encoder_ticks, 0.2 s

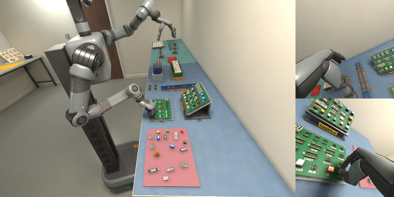R joints -31 16 -42 121 -43 -77 77, 332 -168 893, 1 0 -100, 80 -61 1, 1, tips 17 33 123, 24 56 124, 6 45 63, -14 43 57. L joints 74 60 -45 123 66 -98 71, 551 94 1322, 0 0 -100, -100 0 0, 96, tips 17 13 122, 29 -106 123, 6 -107 125, -18 -107 121. Torso joints 803. Base. Camera 221 -877 1509, 11 82 -56, 97 -22 -12
1692,2225,1576,3429,1554,1175,2923,1,17,33,123,24,56,124,6,45,63,-14,43,57,2888,2730,1533,3445,2793,934,2858,96,17,13,122,29,-106,123,6,-107,125,-18,-107,121,803,0,0,2048

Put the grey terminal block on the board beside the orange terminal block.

1693,2226,1577,3423,1554,1181,2927,0,20,43,120,23,47,121,6,45,63,-14,43,57,2888,2730,1533,3445,2793,934,2858,96,17,13,122,29,-106,123,6,-107,125,-18,-107,121,803,0,0,2048
